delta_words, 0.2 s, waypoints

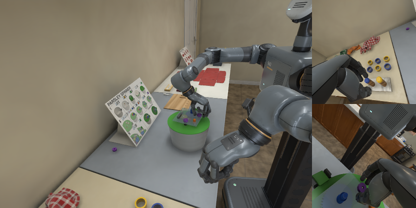R 199 489 779, 0 100 0, 97 1 -26, 30, tips 16 23 124, 26 70 124, 6 70 125, -13 40 66. L 131 374 301, 1 100 1, 99 -1 13, 23, tips 16 -27 124, 25 -67 125, 6 -67 125, -13 -40 66. Base. Camera 662, -4 47 88, 100 7 0

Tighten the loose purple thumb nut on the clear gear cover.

R away 1 tipaway 0 close 8t500506500i500497501m500495500r500500500 L right 0t500500500i500500500m500500500r500500499 B500500500
